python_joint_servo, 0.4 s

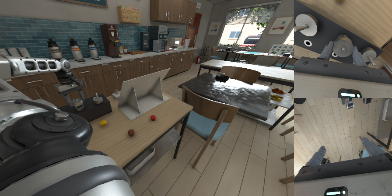R joints -6 137 42 99 -36 105 -142, 311 -256 445, 0 0 -100, 0 100 0, 110. L joints 58 123 -80 79 110 -77 59, 114 695 154, -1 0 -100, -97 -25 1, 55. Torso joints 385. Base. Head 48 32. Camera 100 66 480, 57 63 -54, 74 -67 0
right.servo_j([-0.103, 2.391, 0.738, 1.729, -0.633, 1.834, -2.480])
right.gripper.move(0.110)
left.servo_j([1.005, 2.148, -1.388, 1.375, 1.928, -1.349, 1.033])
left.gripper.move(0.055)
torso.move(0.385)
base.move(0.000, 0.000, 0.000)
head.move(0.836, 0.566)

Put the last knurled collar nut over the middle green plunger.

left.servo_j([1.023, 2.126, -1.462, 1.377, 1.927, -1.283, 1.034])
left.gripper.move(0.044)
head.move(0.833, 0.566)
